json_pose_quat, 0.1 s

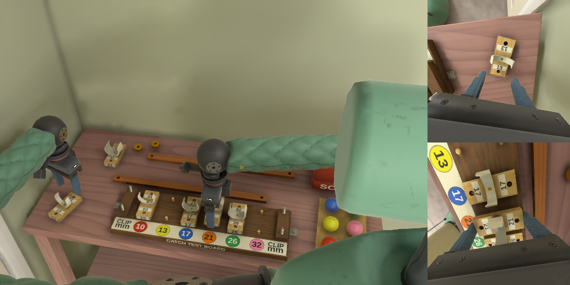R 641 182 53, 0 0 -100, 97 -25 0, 95. L 746 604 70, 0 0 -100, 56 83 0, 56. Base. Camera -148 223 1022, 74 -4 -67, -7 -100 -1
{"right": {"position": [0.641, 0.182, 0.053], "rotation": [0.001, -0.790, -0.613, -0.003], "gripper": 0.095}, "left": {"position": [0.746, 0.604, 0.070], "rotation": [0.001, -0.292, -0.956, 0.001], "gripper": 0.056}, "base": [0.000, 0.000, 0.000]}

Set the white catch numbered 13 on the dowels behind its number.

{"right": {"position": [0.641, 0.183, 0.052], "rotation": [0.000, -0.791, -0.612, 0.000], "gripper": 0.086}, "left": {"position": [0.747, 0.604, 0.068], "rotation": [0.001, -0.294, -0.956, 0.001]}}
